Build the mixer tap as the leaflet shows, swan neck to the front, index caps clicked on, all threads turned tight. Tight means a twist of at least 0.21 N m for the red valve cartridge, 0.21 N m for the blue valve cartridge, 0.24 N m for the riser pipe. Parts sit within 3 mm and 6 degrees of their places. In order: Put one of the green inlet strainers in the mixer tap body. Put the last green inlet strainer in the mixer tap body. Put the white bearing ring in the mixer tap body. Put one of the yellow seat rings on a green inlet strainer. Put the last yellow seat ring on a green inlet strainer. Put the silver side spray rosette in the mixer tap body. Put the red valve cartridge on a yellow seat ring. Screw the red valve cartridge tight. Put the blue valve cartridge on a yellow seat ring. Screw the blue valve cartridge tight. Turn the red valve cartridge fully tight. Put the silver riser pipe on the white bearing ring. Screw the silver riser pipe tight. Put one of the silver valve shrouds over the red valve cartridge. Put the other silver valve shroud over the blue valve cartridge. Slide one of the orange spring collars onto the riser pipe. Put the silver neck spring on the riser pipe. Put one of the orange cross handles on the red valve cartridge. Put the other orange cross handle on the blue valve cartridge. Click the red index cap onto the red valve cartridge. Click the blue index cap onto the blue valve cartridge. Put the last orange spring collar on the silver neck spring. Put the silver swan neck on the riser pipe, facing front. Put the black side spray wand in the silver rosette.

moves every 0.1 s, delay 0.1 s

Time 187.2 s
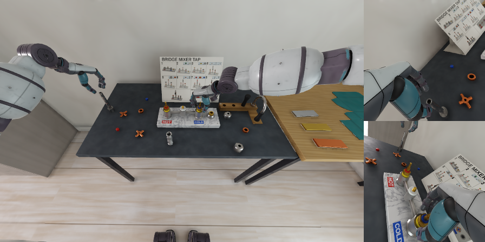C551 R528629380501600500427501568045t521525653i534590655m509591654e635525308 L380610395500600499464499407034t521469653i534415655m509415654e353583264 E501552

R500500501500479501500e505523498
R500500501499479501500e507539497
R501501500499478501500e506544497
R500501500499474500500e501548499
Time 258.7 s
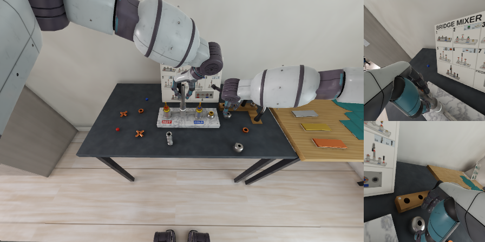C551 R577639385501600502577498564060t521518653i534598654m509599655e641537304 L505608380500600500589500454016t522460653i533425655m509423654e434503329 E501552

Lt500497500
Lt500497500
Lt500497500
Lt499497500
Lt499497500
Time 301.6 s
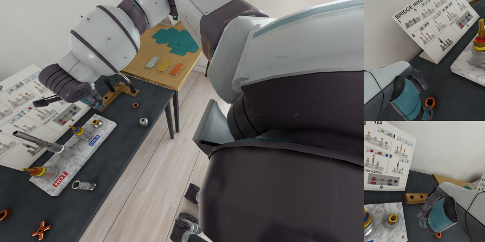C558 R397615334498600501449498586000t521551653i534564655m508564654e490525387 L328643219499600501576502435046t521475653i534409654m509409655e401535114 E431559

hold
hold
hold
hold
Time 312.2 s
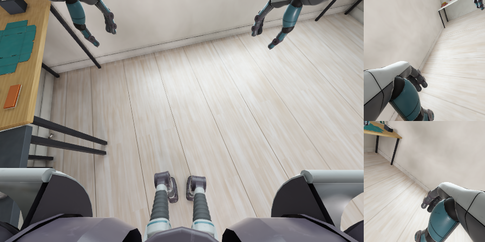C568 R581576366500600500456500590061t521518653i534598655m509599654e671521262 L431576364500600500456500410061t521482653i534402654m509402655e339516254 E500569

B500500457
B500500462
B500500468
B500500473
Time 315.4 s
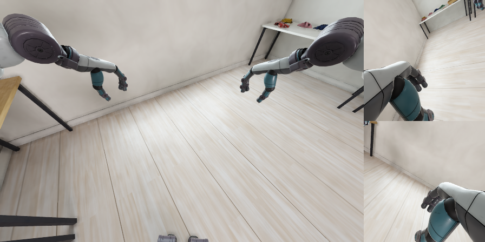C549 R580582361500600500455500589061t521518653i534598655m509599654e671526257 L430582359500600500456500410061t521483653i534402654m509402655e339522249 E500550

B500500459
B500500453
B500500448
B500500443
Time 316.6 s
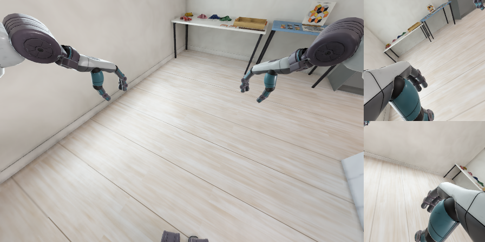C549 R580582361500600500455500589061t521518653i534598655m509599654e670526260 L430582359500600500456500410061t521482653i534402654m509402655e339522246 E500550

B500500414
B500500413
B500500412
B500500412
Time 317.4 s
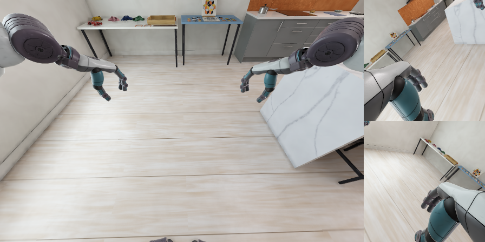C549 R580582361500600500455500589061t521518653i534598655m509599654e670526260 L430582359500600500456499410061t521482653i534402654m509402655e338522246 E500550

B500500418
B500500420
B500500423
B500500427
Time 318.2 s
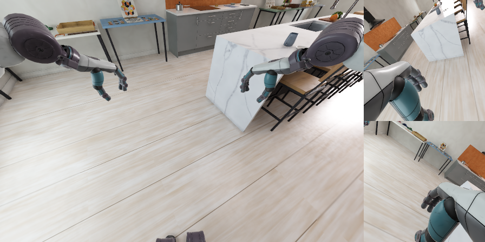C549 R580582361500600500455500589061t521518653i534598655m509599654e671526258 L430582359500600500456500410061t521482653i534402654m509402655e339522248 E500550

B500500448
B500500453
B500500458
B500500464
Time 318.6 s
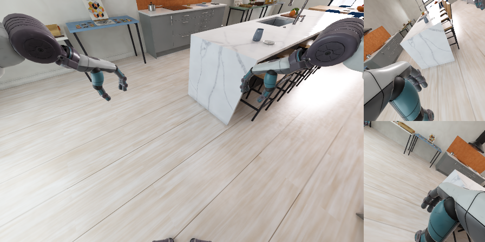C549 R580582361500600500455500589061t521518653i534598655m509599654e671526257 L430582359500600500456500410061t521482653i534402654m509402655e339522249 E500550

B500500470
B500500476
B500500482
B500500489
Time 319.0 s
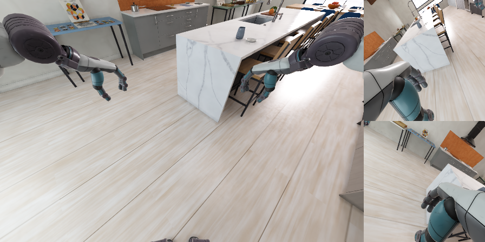C549 R580582361500600500455500589061t521518653i534598655m509599654e671526256 L430582359500600500456500410061t521482653i534402654m509402655e340522250 E500550

B500500495
hold
hold
hold
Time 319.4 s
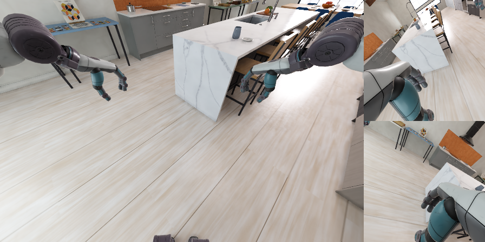C549 R580582361500600500455500589061t521518653i534598655m509599654e672526255 L430582359500600500456500410061t521482653i534402654m509402655e340522251 E500550

B500500498
B500500494
B500500489
B500500485
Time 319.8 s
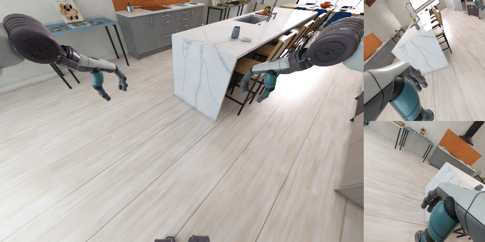C549 R580582361500600500455500589061t521518653i534598655m509599654e672526256 L430582359500600500456500410061t521483653i534402654m509402655e340522250 E500550

B500500480
B500500475
B500500471
B500500467
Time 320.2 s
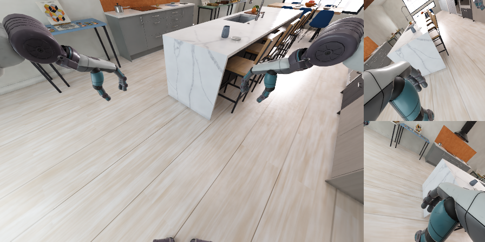C549 R580582361500600500455500589061t521518653i534598655m509599654e671526257 L430582359500600500456500410061t521483653i534402654m509402655e339522249 E500550

B500500462
B500500457
B500500453
B500500449
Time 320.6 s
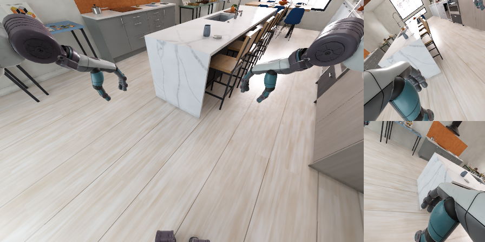C549 R580582361500600500455500589061t521518653i534598655m509599654e671526258 L430582359500600500456500410061t521483653i534402654m509402655e339522248 E500550

B500500445
B500500442
B500500438
B500500435
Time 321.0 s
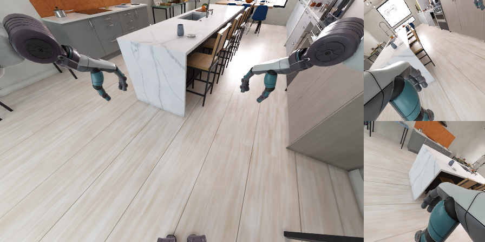C549 R580582361500600500455500589061t521518653i534598655m509599654e671526259 L430582359500600500456500410061t521483653i534402654m509402655e339522247 E500550

B500500431
B500500429
B500500426
B500500423
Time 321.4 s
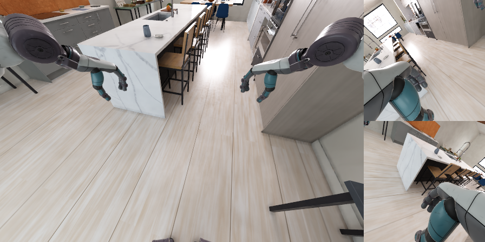C549 R580582361500600500455500589061t521518653i534598655m509599654e670526259 L430582359500600500456500410061t521482653i534402654m509402655e339522247 E500550

B500500420
B500500419
B500500417
B500500415
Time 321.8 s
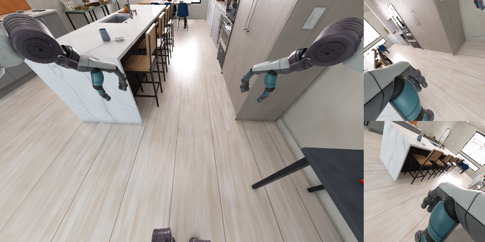C549 R580582361500600500455500589061t521518653i534598655m509599654e670526260 L430582359500600500456500410061t521482653i534402654m509402655e338522246 E500550

B500500413
B500500413
B500500412
B500500411
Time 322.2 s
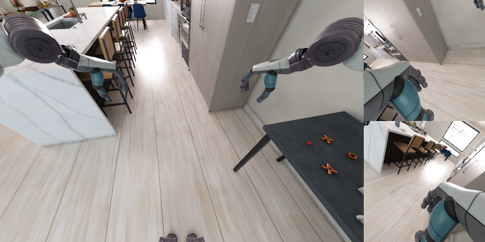C549 R580582361500600500455500589061t521518653i534598655m509599654e670526260 L430582359500600500456500410061t521482653i534402654m509402655e338522246 E500550

B500500410
B500500411
B500500411
B500500411
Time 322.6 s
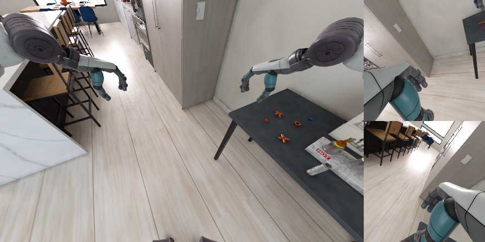C549 R580582361500600500455500589061t521518653i534598655m509599654e670526260 L430582359500600500456499410061t521482653i534402654m509402655e338522246 E500550

B500500412
B500500413
B500500414
B500500415
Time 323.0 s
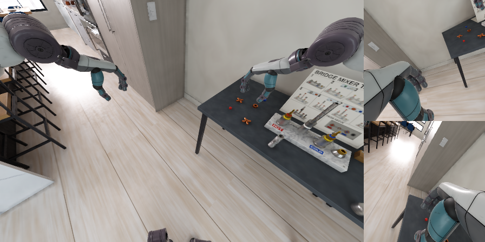C549 R580582361500600500455500589061t521518653i534598655m509599654e672526255 L430582359500600500456499410061t521482653i534402654m509402655e340522251 E500550

B500500417
B500500419
B500500422
B500500424
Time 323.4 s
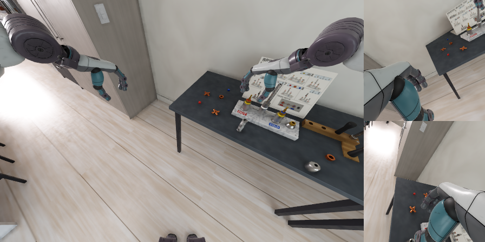C549 R580582361500600500455500589061t521518653i534598655m509599654e670526260 L430582359500600500456499410061t521482653i534402654m509402655e338522246 E500550

B500500426
B500500429
B500500432
B500500435
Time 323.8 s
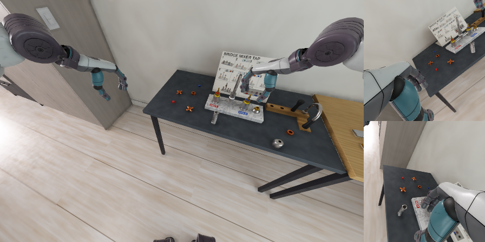C549 R580582361500600500455500589061t521518653i534598655m509599654e670526259 L430582359500600500456500410061t521482653i534402654m509402655e339522247 E500550

B500500439
B500500443
B500500446
B500500450
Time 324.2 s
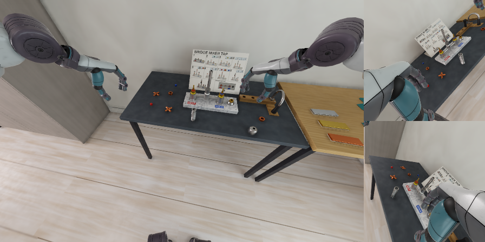C549 R580582361500600500455500589061t521518653i534598655m509599654e671526258 L430582359500600500456500410061t521482653i534402654m509402655e339522248 E500550

B500500454
B500500459
B500500463
B500500467
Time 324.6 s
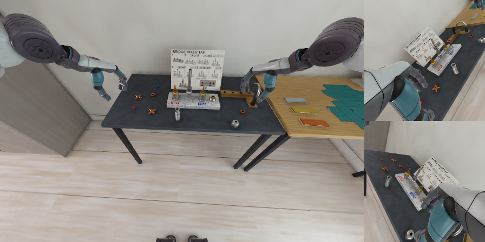C549 R580582361500600500455500589061t521518653i534598655m509599654e671526257 L430582359500600500456500410061t521482653i534402654m509402655e339522249 E500550

B500500472
B500500477
B500500481
B500500485
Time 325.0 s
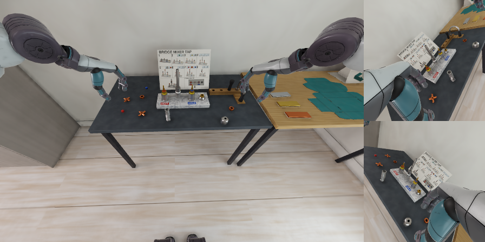C549 R580582361500600500455500589061t521518653i534598655m509599654e672526255 L430582359500600500456500410061t521482653i534402654m509402655e340522251 E500550

B500500490
hold
hold
hold
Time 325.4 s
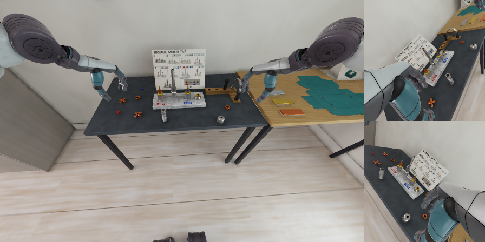C549 R580582361500600500455500589061t521518653i534598655m509599654e672526255 L430582359500600500456500410061t521482653i534402654m509402655e340522251 E500550

hold
hold
hold
B496500500
B488500500
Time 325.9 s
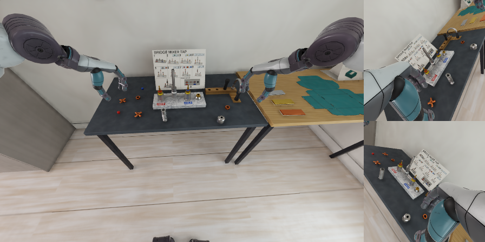C549 R580582361500600500455500589061t521518653i534598655m509599654e672526255 L430582359500600500456500410061t521482653i534402654m509402655e340522251 E500550

B477500500
B467500500
B456500500
B448500500
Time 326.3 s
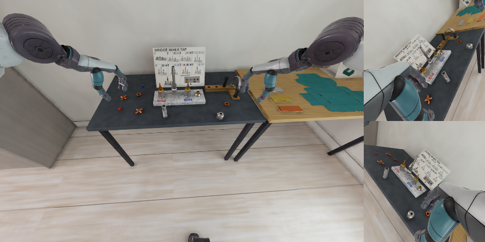C549 R580582361500600500455500589061t521518653i534598655m509599654e672526256 L430582358500600499456499410061t521482653i534402654m509402655e340521253 E500550

B441500501
B436500501
B433500500
B431500500
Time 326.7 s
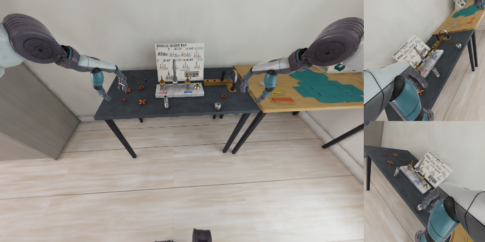C549 R580582361500600500455500589061t521518653i534598655m509599654e672526255 L430582359500600500456500410061t521482653i534402654m509402655e340522251 E500550

B431500500
B433500501
B438500500
B443500500
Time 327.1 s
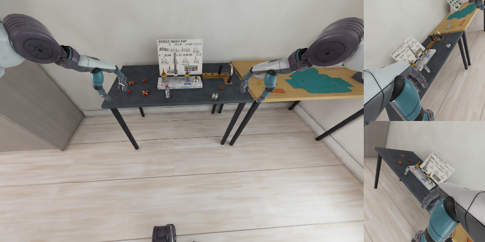C549 R580582361500600500455500589061t521518653i534598655m509599654e672526259 L430582359500600500456500410061t521483653i534402654m509402655e340522255 E500550

B450500500
B458500501
B468500501
B479500500
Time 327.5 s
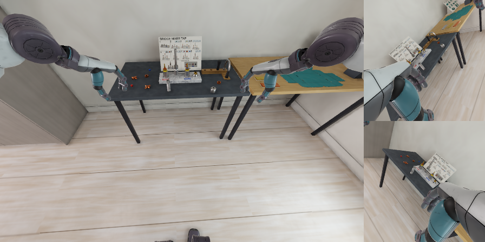C549 R580582361500600500455500589061t521518653i534598655m509599654e672526256 L430582359500600500456500410061t521483653i534402654m509402655e340522252 E500550

B490500500
hold
hold
hold
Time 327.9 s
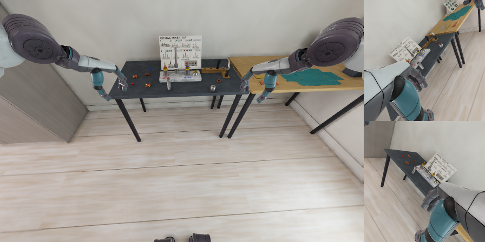C549 R580582361500600500455500589061t521518653i534598655m509599654e672526255 L430582359500600500456500410061t521482653i534402654m509402655e340522251 E500550

hold
hold
B500500500
B500499500
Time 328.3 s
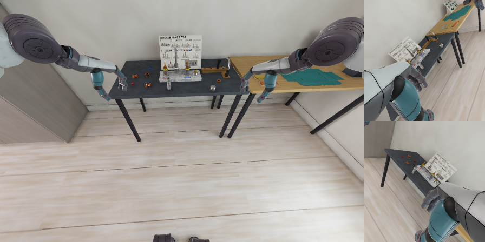C549 R580582361500600500455500589061t521518653i534598655m509599654e672526255 L430582359500600500456500410061t521483653i534402654m509402655e340522252 E500550

B501497500
B501495500
B500493500
B500491501
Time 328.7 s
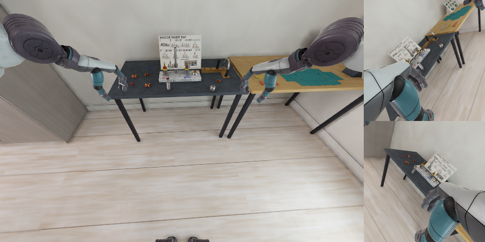C549 R580582361500600500455500589061t521518653i534598655m509599654e672526255 L430582359500600500456500410061t521482653i534402654m509402655e340522251 E500550

B501489501
B501488501
B501486500
B501484500
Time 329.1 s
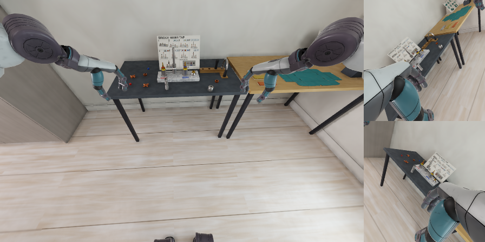C549 R580582361500600500455500589061t521518653i534598655m509599654e672526255 L430582359500600500456500410061t521483653i534402654m509402655e340522251 E500550

B502482501
B502480501
B502479501
B502477501
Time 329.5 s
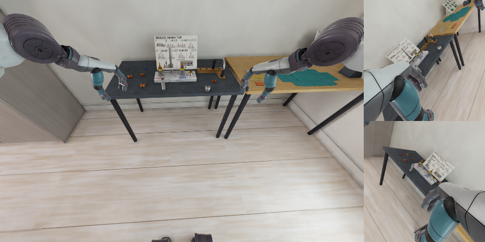C549 R580582361500600500455500589061t521518653i534598655m509599654e671526255 L430582359500600500456500410061t521483653i534402654m509402655e339522251 E500550

B502476501
B502474501
B502473501
B502471502
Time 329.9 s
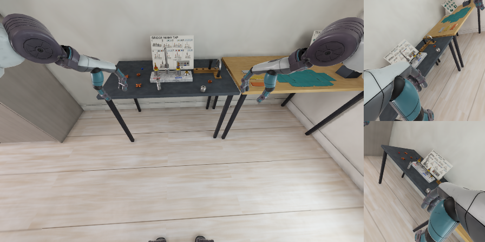C549 R580582361500600500455500589061t521518653i534598655m509599654e671526255 L430582359500600500456500410061t521483653i534402654m509402655e339522251 E500550

B502470502
B503468502
B503467501
B503466501
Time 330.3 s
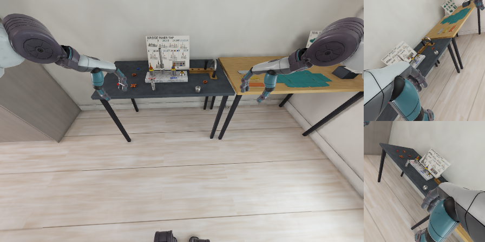C549 R580582361500600500455500589061t521518653i534598655m509599654e670526255 L430582359500600500456500410061t521483653i534402654m509402655e338522251 E500550

B503465501
B503464502
B503463502
B503462502
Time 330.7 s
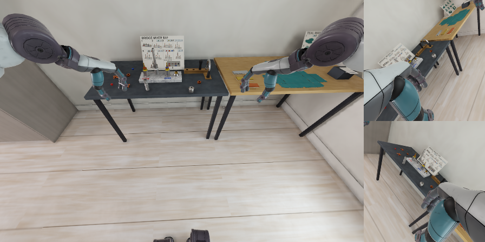C549 R580582361500600500455500589061t521518653i534598655m509599654e670526255 L430582359500600500456500410061t521483653i534402654m509402655e338522251 E500550

B503461502
B503461502
B503460502
B503459501
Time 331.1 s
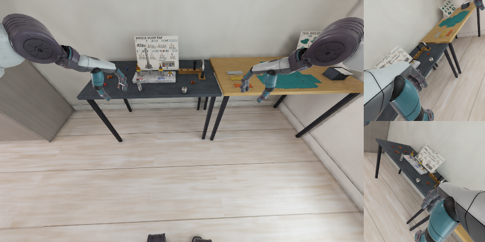C549 R580582361500600500455500589061t521518653i534598655m509599654e672526255 L430582359500600500456500410061t521482653i534402654m509402655e340522251 E500550

B504459502
B504459502
B503458502
B503458502
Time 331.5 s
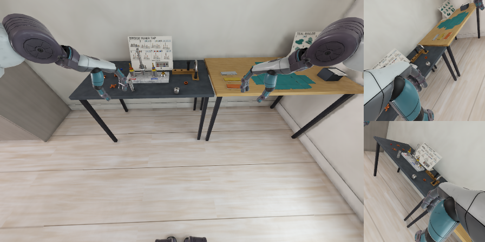C549 R580582361500600500455500589061t521518653i534598655m509599654e672526255 L430582359500600500456500410061t521483653i534402654m509402655e340522251 E500550

B504458502
B504458502
B503458502
B503458502
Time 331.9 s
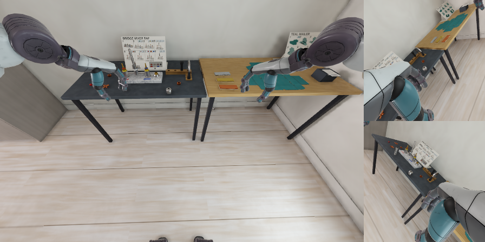C549 R580582361500600500455500589061t521518653i534598655m509599654e670526255 L430582359500600500456500410061t521482653i534402654m509402655e338522251 E500550

B503459502
B504459501
B504459501
B503459502
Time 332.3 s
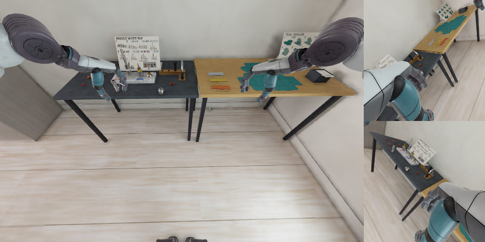C549 R580582361500600500455500589061t521518653i534598655m509599654e672526255 L430582359500600500456500410061t521483653i534402654m509402655e340522251 E500550

B503460502
B503461502
B503462502
B503463502
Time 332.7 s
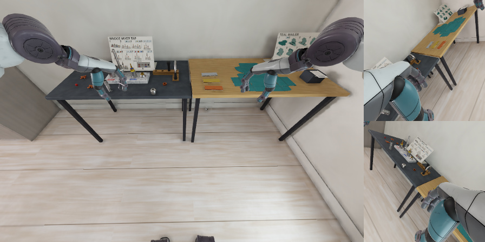C549 R580582361500600500455500589061t521518653i534598655m509599654e670526255 L430582359500600500456500410061t521483653i534402654m509402655e338522251 E500550

B503464502
B503464501
B503465501
B503466501
